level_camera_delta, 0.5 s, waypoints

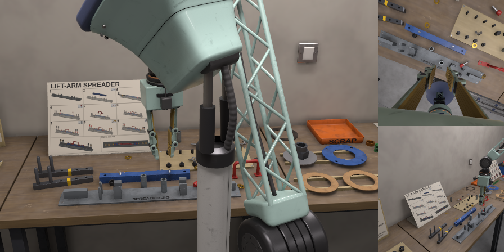R -89 700 1311, 0 100 0, 94 0 33, 37. Base. Camera 869, 0 42 91, 100 0 0

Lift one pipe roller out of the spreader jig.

R500561500 B500500500
